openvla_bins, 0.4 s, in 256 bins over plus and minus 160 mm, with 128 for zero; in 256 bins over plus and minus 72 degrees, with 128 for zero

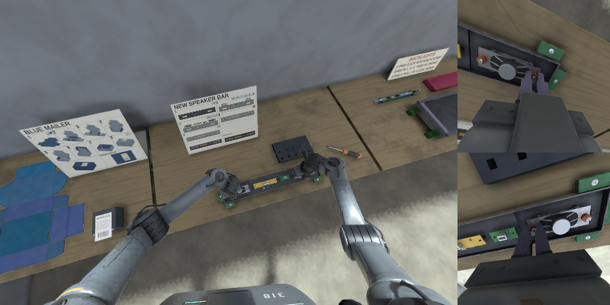R 383 124 929, 0 38 93, 98 -20 8, 13. L 6 219 891, -1 38 93, -90 41 -17, 12. Base. Head -4 68. Camera 945, 0 -38 -93

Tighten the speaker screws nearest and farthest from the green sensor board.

128 128 129 128 99 58 0 128 128 128 128 98 54 1 128 128 128 128 128
